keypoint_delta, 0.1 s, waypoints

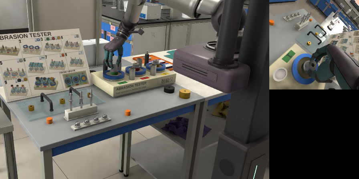R -73 458 1393, 1 100 -1, -72 0 -69, 24, tips 15 26 124, 24 65 125, 6 65 125, -10 42 56, -22 42 51. Base. Camera 584, 2 39 92, 100 -6 0

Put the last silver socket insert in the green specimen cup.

R499508499488499492509499512t501514496i499494498m500494498r500500500l500500500 B500500500
